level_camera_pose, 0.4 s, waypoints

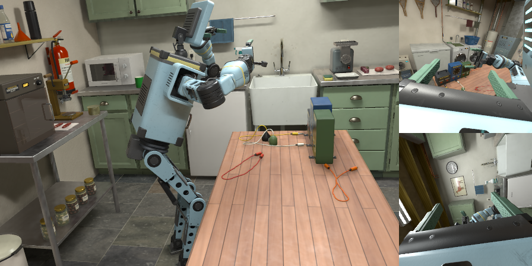R 249 213 1848, 31 -17 93, 6 99 16, 110. L 91 116 2083, 66 7 -75, -75 9 -65, 110. Base. Camera 682, -3 32 95, 100 8 0
R562553712531483593506599516110 L523529771566507425425509435110 B500500500

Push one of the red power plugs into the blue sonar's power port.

R577569696565498576465588531110
